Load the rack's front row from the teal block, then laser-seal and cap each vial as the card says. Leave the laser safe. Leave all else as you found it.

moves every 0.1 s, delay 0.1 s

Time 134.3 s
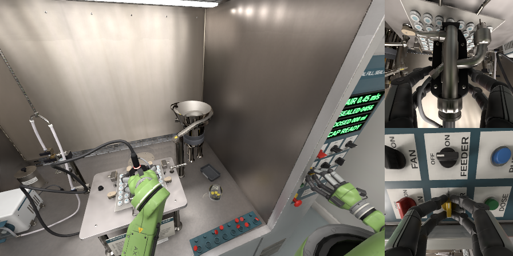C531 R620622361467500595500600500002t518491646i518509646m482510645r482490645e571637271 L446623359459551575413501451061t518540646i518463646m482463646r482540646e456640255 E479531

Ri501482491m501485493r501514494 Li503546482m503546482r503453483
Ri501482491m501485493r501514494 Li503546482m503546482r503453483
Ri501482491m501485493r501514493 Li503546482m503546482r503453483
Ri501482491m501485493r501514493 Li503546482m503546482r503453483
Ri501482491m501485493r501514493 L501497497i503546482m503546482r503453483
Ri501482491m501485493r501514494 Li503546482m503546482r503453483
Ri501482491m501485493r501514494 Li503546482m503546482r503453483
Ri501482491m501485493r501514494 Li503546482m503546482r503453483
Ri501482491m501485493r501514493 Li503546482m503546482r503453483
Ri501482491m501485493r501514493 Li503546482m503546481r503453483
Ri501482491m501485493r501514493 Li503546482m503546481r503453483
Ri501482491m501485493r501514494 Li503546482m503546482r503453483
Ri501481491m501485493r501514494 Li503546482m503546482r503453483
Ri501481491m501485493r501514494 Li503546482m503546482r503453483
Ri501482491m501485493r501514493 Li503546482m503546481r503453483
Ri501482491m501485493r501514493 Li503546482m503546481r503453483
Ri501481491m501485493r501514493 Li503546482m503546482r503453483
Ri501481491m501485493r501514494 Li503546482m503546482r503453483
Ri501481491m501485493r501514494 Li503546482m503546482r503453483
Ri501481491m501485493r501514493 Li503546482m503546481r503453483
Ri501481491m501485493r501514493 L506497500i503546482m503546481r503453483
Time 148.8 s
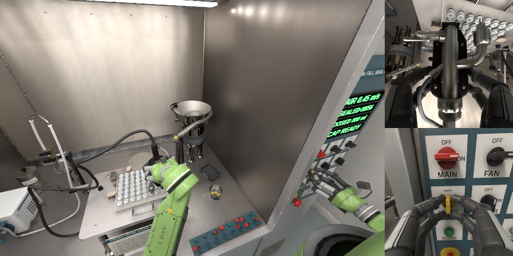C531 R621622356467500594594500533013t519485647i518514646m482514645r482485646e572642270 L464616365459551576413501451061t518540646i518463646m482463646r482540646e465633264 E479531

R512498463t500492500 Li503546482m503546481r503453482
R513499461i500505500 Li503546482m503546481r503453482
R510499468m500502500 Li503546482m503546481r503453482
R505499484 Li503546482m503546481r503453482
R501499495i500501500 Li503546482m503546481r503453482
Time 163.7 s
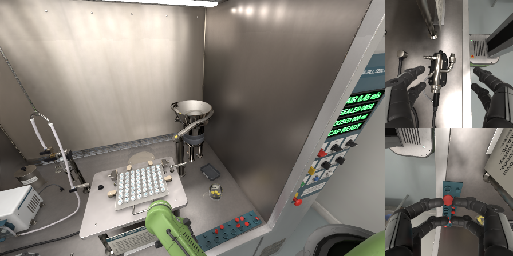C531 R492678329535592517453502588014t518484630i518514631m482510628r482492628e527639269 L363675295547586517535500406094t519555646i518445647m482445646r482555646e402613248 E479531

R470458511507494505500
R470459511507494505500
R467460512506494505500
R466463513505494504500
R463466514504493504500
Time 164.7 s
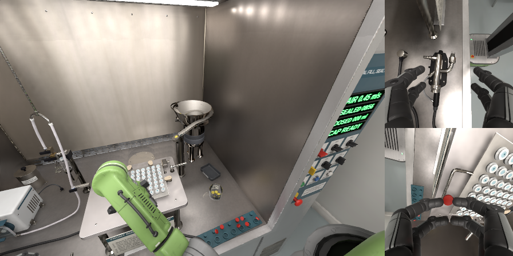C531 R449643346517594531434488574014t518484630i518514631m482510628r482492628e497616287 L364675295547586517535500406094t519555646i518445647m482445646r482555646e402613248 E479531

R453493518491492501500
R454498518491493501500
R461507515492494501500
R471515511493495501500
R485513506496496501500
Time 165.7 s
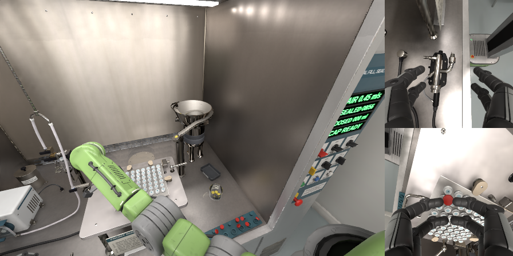C531 R425646356514598516425500566014t518484630i518514631m482510628r482492628e479601302 L364675295547586517535500406094t519555646i518445647m482445646r482555646e402613247 E479531

hold
Re501476500
Re501476500
Re501476500
R503498499
R503498499e501476500
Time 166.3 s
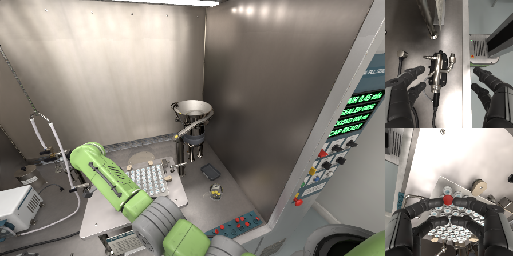C531 R425646355513598516425499566014t518484630i518514631m482510628r482492628e479601301 L364675295547586517535500406094t519555646i518445647m482445646r482555646e402613247 E479531

Rt500503499i500493496e501476500
hold
hold
R500508496
R499515494
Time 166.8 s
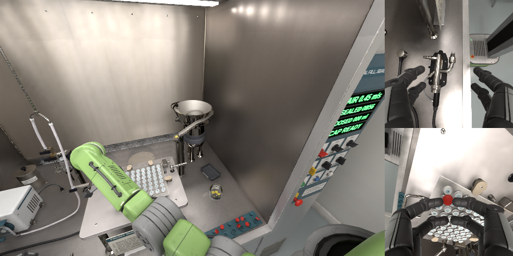C531 R425648355514598516425500566014t518484631i518514630m482510628r482492628e479602301 L364675295547586517535500406094t519555646i518445647m482445646r482555646e402613247 E479531

R500513495
R502505499500500500500
R503502501
R504501502
R505501502
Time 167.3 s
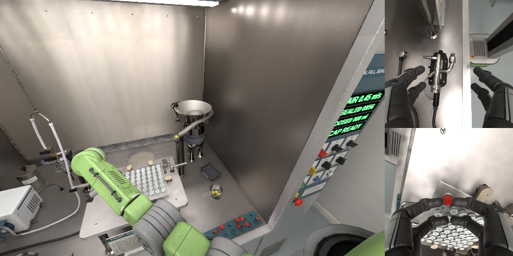C531 R425652355514598516425500566014t518484631i518514630m482510628r482492628e479604301 L364675295547586517535500406094t519555646i518445647m482445646r482555646e402613247 E479531

R504501502
R503502500
R502503499
R502504499
R502505499
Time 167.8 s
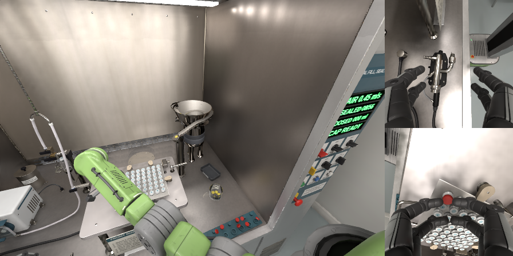C531 R425653356514598516425500566014t518483631i518514630m482510628r482492628e479605301 L364675295547586517535500406094t519555646i518445647m482445646r482555646e402613248 E479531

R503505499
R503504499i500495498
R503498499
R502493499
R502492499
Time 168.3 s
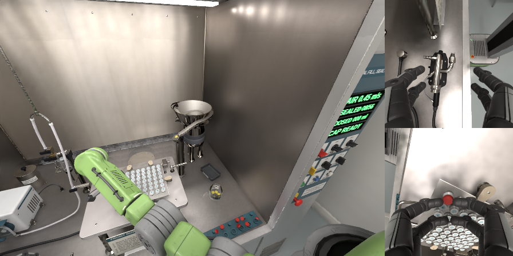C531 R426652356514598516425500566014t518484631i518514630m482510628r482492628e479604301 L364675295547586517535500406094t519555646i518445647m482445646r482555646e402613247 E479531

R502494499
hold
hold
hold
hold
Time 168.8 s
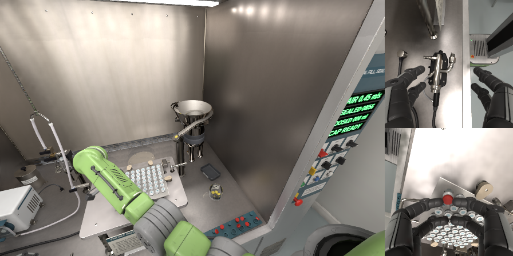C531 R426651356514598516425500566014t518484631i518514630m482510628r482492628e479603301 L364675295547586517535500406094t519555646i518445647m482445646r482555646e402613247 E479531

hold
R502502499
R502505498
R502504498
hold
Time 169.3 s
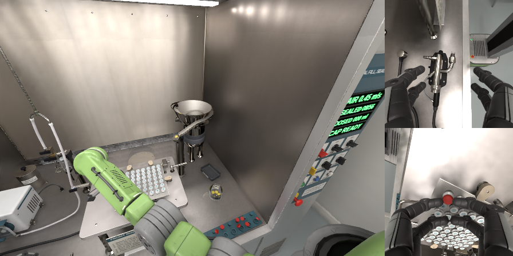C531 R426652355514598516425500566014t518484631i518514630m482510628r482492628e479604301 L364675295547586517535500406094t519555646i518445647m482445646r482555646e402613247 E479531

hold
R502500499i500496499
Rt500501500i500499500
Rt500499500i500501500m500501500r500499500
R502499499t500498500i500501500m500502500r500498500
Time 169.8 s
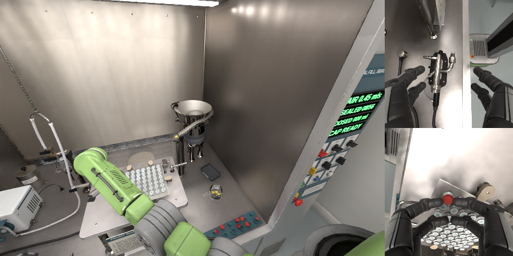C531 R426652355514598516425500566015t518484631i518514630m482510628r482492628e479604301 L364675295547586517535500406094t519555646i518445647m482445646r482555646e402613247 E479531

R502496499t500497500i500502500m500503500r500497500
R504492499t500497500i500503500m500503500r500497500
R516484498t500496500i500505500m500507501r500491501
R531478496t500498499m500507501
R545483494m500506502r500493502
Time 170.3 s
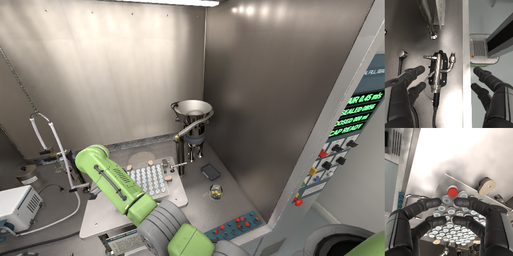C531 R432646354513598516424499566024t518479631i518519630m482516629r482484629e484605299 L364675295547586517535500406094t519555646i518445647m482445646r482555646e403613247 E479531

R554493493r500496501
R556499493t500501500m500502501r500498501
R556500494
R555501494
R555502494
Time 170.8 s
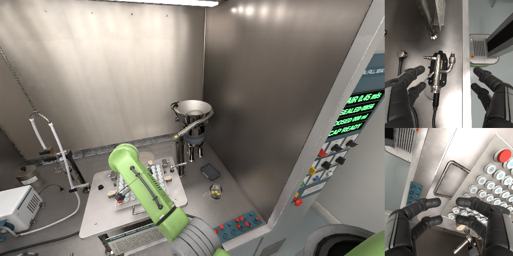C531 R460645351512598517424498565024t518480630i518520630m482520630r482480630e504613291 L364675295547586517535500406094t519555646i518445647m482445646r482555646e402613247 E479531

R555505494
R555509494
R554514494
R553518495e530511481
R552521496
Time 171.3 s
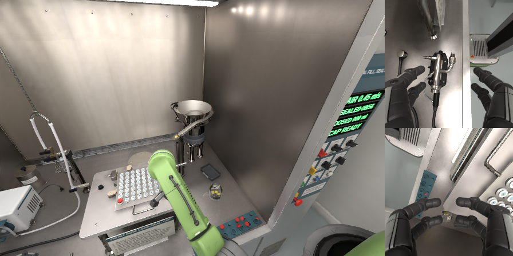C531 R489651348513598516424499566024t518480630i518520630m482520630r482480630e523621281 L363675295548586517535500406094t519555646i518445647m482445646r482555646e402613248 E479531

R550525496
R547529496
R545531497
R543534497
R541536497
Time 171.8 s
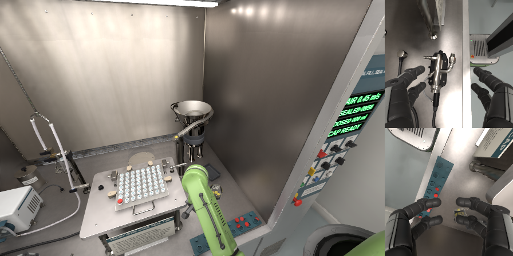C531 R514668346513598516425499566024t518480630i518520630m482520630r482480630e534634270 L363675295547586517535500406094t519555646i518445647m482445646r482555646e402614248 E479531

R540537498
R540537498
R540536497
R538536498
R531536506
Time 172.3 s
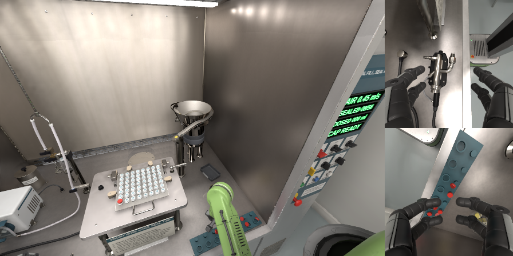C531 R535688345513598515425500566024t518480630i518520630m482520630r482480630e539644261 L363675295547586517535500406094t519555646i518445647m482445646r482555646e401614248 E479531

R521534514
R507528522
R496521526
R495512518
R497505506
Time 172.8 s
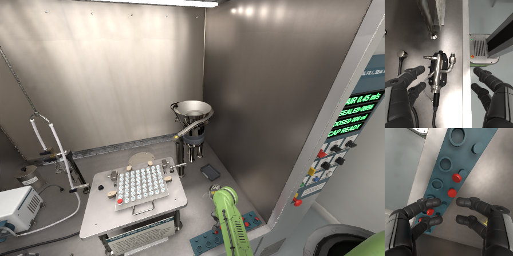C531 R539702355514598515425500566024t518480630i518520630m482520630r482480630e538648269 L363676295547586517535500406094t519555646i518445647m482445646r482555646e402614247 E479531

hold
hold
hold
hold
hold
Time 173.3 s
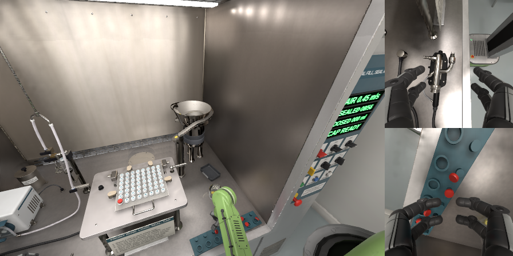C531 R538703355514598516425500566024t518480630i518520630m482520630r482480630e538648269 L363675295547586517535500406094t519555646i518445647m482445646r482555646e401614248 E479531

hold
hold
R500500500
hold
hold
R501508499
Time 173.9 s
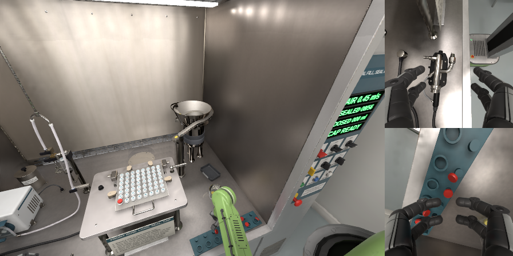C531 R538703356514598516425500566024t518480630i518520630m482520630r482480630e538648269 L363675295547586517535500406094t519555646i518445647m482445646r482555646e401614248 E479531

R501515499
R501513499
R501507500
hold
R501500499
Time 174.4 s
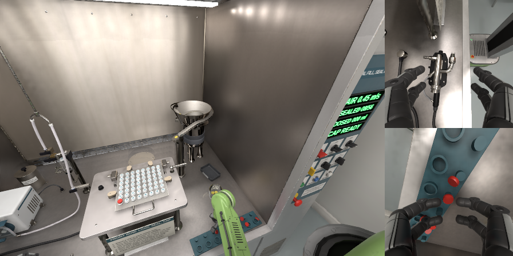C531 R538708356514598516425500566024t518480630i518520630m482520630r482480630e538649269 L363675295547586517535500406094t519555646i518445647m482445646r482555646e401614248 E479531

hold
hold
Rt500503500i500498500m500497500r500503500
Rt500505500i500495500m500495500r500505500
Rt500505500
Rt500504500i500495500m500495500r500505500
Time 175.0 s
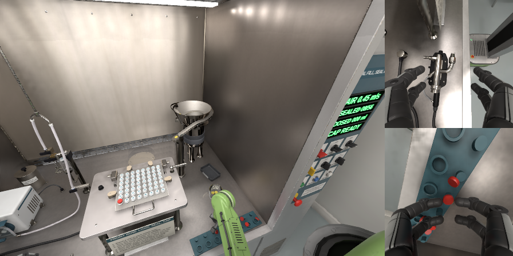C531 R538708356514598516425500566016t518484630i518516630m482516631r482484630e538649269 L363675295547586517535500406094t519555646i518445647m482445646r482555646e401614248 E479531

Ri500495500m500495500r500505500
Rt500499499i500498499m500498499r500502499
Rt500501498i500495497m500497498r500503498
hold
Rt500504499i500494498m500496498r500504498
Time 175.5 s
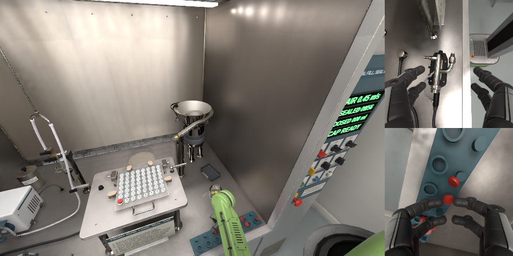C531 R538708356514598516425500566015t518484630i518514630m482511629r482489629e538649269 L363676295547586517535500406094t519555646i518445647m482445646r482555646e402614248 E479531

R501496499i500495498r500503499
R502491496
R506483482m500499500
R508475469
R495468474501500501500
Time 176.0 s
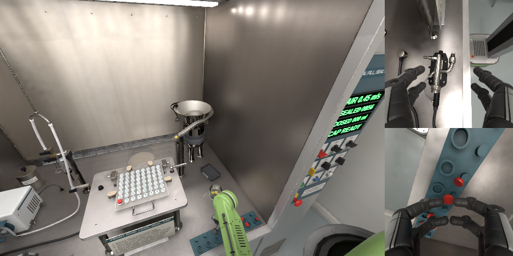C531 R540701348514598516425500566014t518484631i518515630m482509628r482492628e539647261 L363676295547586517535500406094t519555646i518445647m482445646r482555646e402614247 E479531

R477464487502500501500
R467463497502500501500
R464464501502500501500
R462464502502500501500
R462464501502500501500
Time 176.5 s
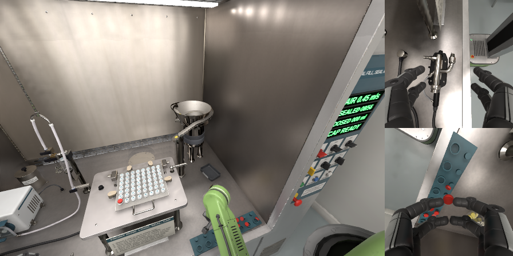C531 R525683346513597521425496566014t518484631i518515630m482509628r482492628e539643261 L363676295547586517535500406094t519555646i518445647m482445646r482555646e401614248 E479531

R463463500502500502500
R464463500502500502500
R463464501503500502500
R462464502503500502500
R461466502
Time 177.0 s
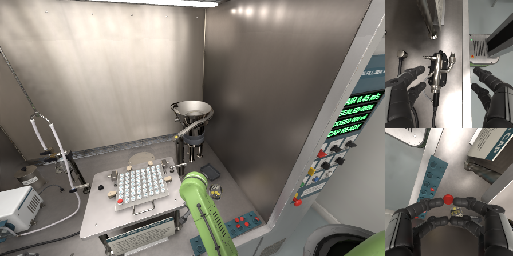C531 R502661347510596527425490565014t518484631i518515630m482509628r482492628e532633270 L363676295547586517535500406094t519555646i518445647m482445646r482555646e401614248 E479531

R460468502501500501500 L501499500
R458471503
R457475504
R454478505
R453482506499499501500
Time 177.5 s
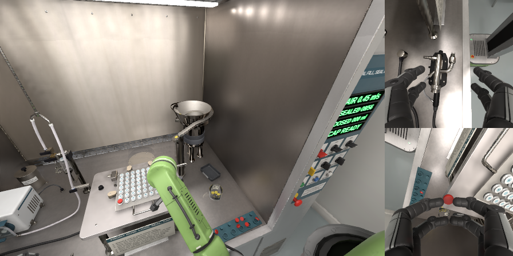C531 R478647349511596527425490566014t518484631i518515630m482509628r482492628e519620281 L363676295547586517535500406094t519555646i518445647m482445646r482555646e402614248 E479531

R452486507498499500500
R451490508497500500500
R450494508497500500500
R450497508497499500500
R450499509496499500500
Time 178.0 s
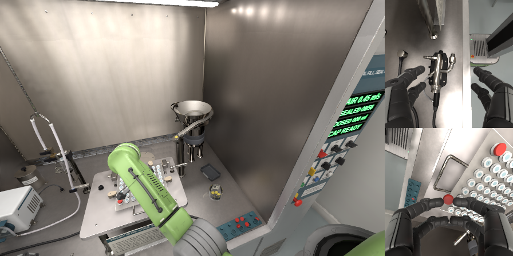C531 R450642354513597521425496566014t518484631i518515630m482509628r482492628e499606293 L364676295547586517535500406094t519555646i518445647m482445646r482555646e402614247 E479531

R452501509496500500500
R460508508497499500500
R471515506498499501500
R486513503
R497506501
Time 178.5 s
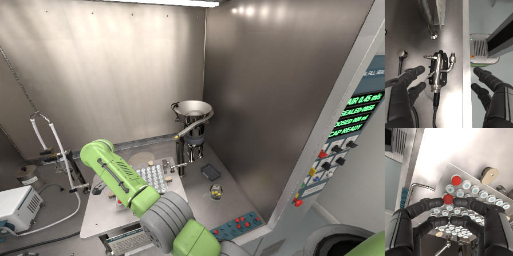C531 R432647357515598515425501566014t518484631i518515630m482509628r482492628e484596301 L364676295547586517535500406094t519555646i518445647m482445646r482555646e403614247 E479531

hold
hold
R502500499
hold
hold
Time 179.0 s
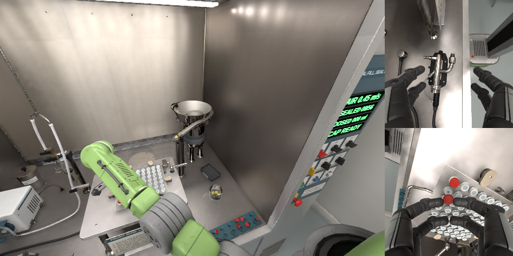C531 R431647358513598516425500566014t518484631i518515630m482509628r482492628e484597301 L364675295547586517535500406094t519555646i518445647m482445646r482555646e402614247 E479531

hold
hold
hold
R503499499
R503499499
R503499499
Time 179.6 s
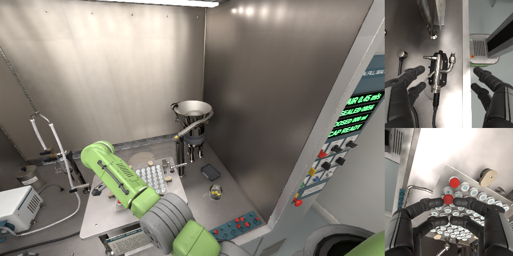C531 R431647357513598516425500566014t518484631i518515630m482509628r482492628e484598301 L364676295547586517535500406094t519555646i518445647m482445646r482555646e402614247 E479531

hold
hold
R501508499
R500517499
R501514499
R501506499
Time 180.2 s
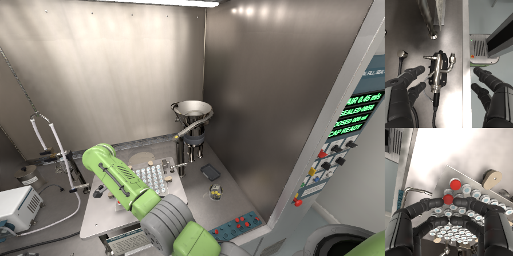C531 R431652357514598515425500566014t518484631i518515630m482508628r482492628e484600301 L364675295547586517535500406094t519555646i518445647m482445646r482555646e402614247 E479531

R501503499
R502504499
R503505499
R503506499
hold
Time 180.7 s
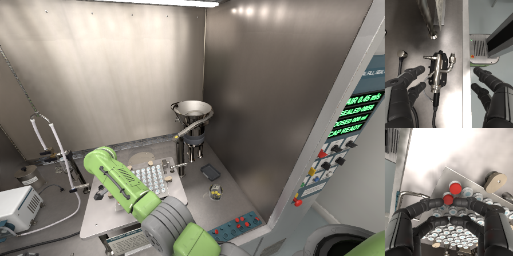C531 R431654358513598516425499566014t518485630i518515630m482509628r482492628e484601301 L364675295547586517535500406094t519555646i518445647m482445646r482555646e402614248 E479531

R502504499
R502499499
R502493499e498499501
R502492499
hold
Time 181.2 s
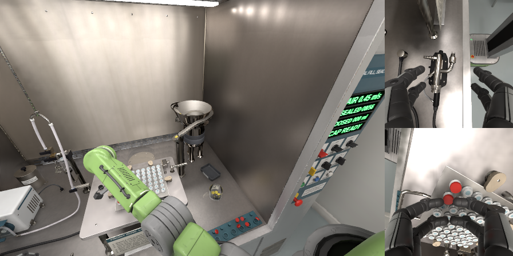C531 R431651357513598515425500566014t518485631i518515630m482508628r482492628e484600301 L364675295547586517535500406094t519555646i518445647m482445646r482555646e402613247 E479531

hold
hold
hold
hold
hold
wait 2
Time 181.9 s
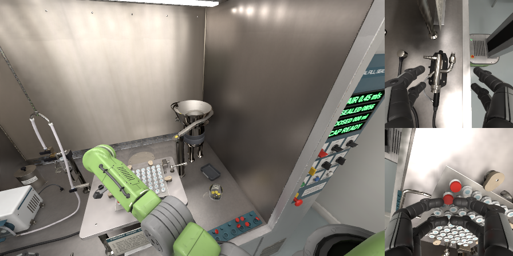C531 R431651357513598516425500566014t518485631i518515630m482509628r482492628e484600301 L364675295547586517535500406094t519555646i518445647m482445646r482555646e402613247 E479531

R502502499
R502505499
R502504499
hold
hold
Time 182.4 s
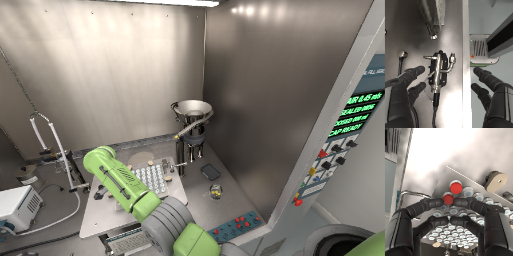C531 R431653357513598516425500566014t518485631i518515630m482509628r482492628e484601301 L364675295547586517535500406094t519555646i518445647m482445646r482555646e402613247 E479531

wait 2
R501500499t500502499i500497499
Rt500500499i500499500
Rt500499500i500501500m500501500r500499500
R502499499t500498500i500502500m500502500r500498500
R502496499t500497500i500503500m500503500r500497500
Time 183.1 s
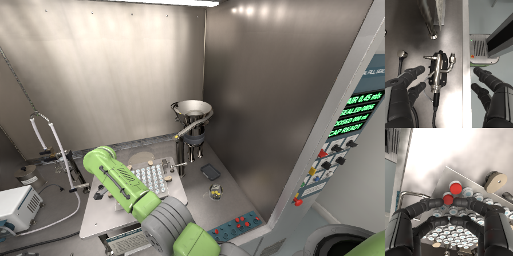C531 R431653357513598515425500566015t518484630i518515630m482509628r482491628e484601301 L364675295547586517535500406094t519555646i518445647m482445646r482555646e402613247 E479531

R504493499t500495500i500506500m500508501r500492501
R517484496500503500500t500497500i500504500m500509502r500491502
R532477493500506500500r500492502
R545483491500509500500m500505501
R554494490500511499500
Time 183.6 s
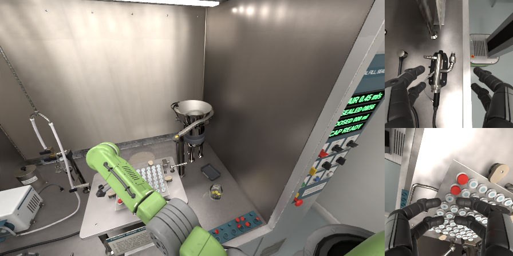C531 R440646355514598515428499570025t518480630i518520631m482518630r482482630e493601297 L364675295547586517535500406094t519555646i518445647m482445646r482555646e403613247 E479531

R557499489499511499500
R557500489499511499500m500501501
R556503489499512499500e534508484
R555507489499512499500e532515485 Le499500501
R555511489499512498500r500499501
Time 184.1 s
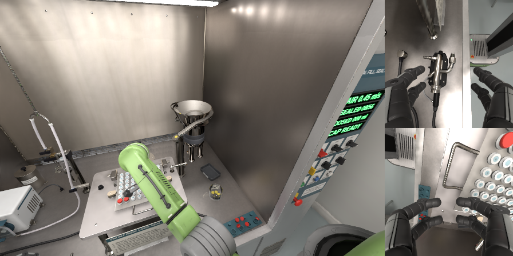C531 R469646349516598512444499583025t518480630i518520631m482520631r482481630e513607287 L363674295547586517535500406094t519555646i518445647m482445646r482555646e402613248 E479531

R555515490499512498500
R553520490499512499500
R551525491499513499500
R548529491499513499500
R546533491499512499500
